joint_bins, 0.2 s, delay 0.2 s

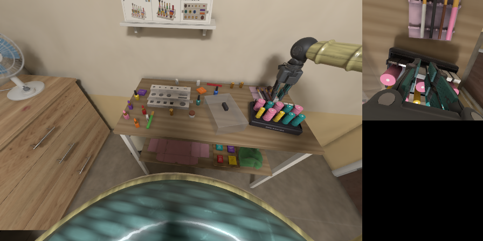R joints 120 53 54 93 -73 -84 39, 773 -404 119, -8 -5 -100, -11 -99 6, 21. Torso joints 518. Camera 125 12 582, 63 11 -77, 18 -98 0

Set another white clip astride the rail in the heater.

128 129 128 129 128 129 128 28 128
